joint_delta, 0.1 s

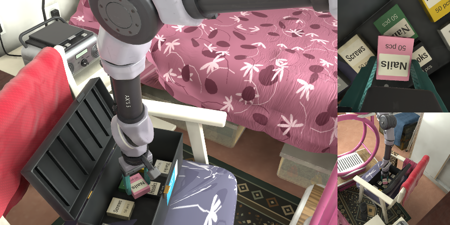R joints 85 99 -12 73 60 11 -35, 171 -640 477, -5 -7 -100, -93 37 2, 51. Camera 612 -212 1269, -62 -44 -65, -57 82 -1

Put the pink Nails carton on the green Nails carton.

R558502548471388478340498
